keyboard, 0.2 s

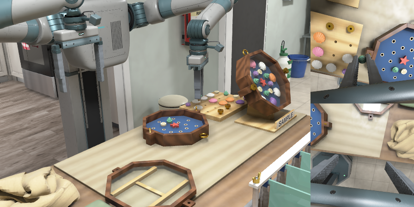R -240 300 1041, 0 100 0, -70 0 -72, 128. L 153 454 1325, 0 100 1, -36 1 -93, 21. Base. Camera 566, -2 34 94, 100 5 0

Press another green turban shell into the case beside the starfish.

L> a26 f4 s40 x9
